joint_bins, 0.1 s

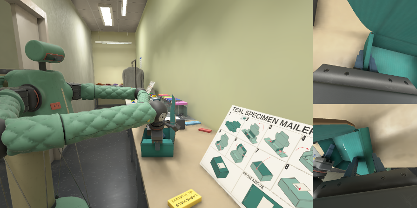R joints 85 51 -85 98 111 -73 35, 803 -203 76, -6 50 -87, 11 -86 -50, 43. L joints 84 33 -93 112 45 -86 91, 802 41 29, 61 9 -79, 15 -99 1, 11. Torso joints 580. Base. Camera 918 -971 404, -15 97 -17, 99 15 -1

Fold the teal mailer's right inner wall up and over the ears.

131 126 124 130 120 126 134 98 128 128 128 128 127 128 128 22 130 128 128 128
